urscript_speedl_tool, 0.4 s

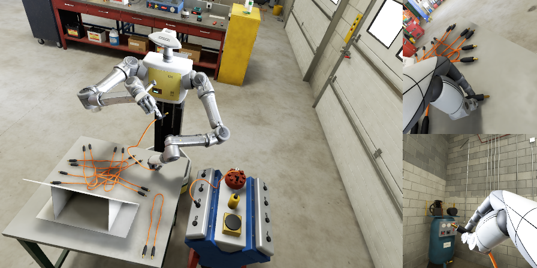R -91 649 816, 68 50 -54, -6 -69 -72, 0, tips 17 40 132, 18 61 133, 7 49 68, -11 46 60. L -116 1170 941, 4 100 4, 97 -3 -24, 0, tips 17 -40 133, 18 -60 134, 7 -47 70, -11 -45 61. Base. Camera 1200, 10 66 74, 99 -14 0

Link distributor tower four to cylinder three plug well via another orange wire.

speedl(in_tool([0.000, 0.000, 0.000, 0.00, 0.00, 0.00]), a=5) # right
rq_move(255) # right
set_thumb([0.000, 0.000, 0.000]) # right
set_index([0.000, 0.000, 0.000]) # right
set_middle([0.000, 0.000, 0.000]) # right
set_ring([0.000, 0.000, 0.000]) # right
speedl(in_tool([0.004, 0.002, -0.039, 0.00, 0.00, 0.00]), a=5) # left
rq_move(255) # left
set_thumb([0.000, 0.000, 0.000]) # left
set_index([0.000, 0.000, 0.000]) # left
set_middle([0.000, -0.001, -0.002]) # left
set_ring([0.000, -0.004, -0.002]) # left
set_base([0.000, 0.000, 0.000])
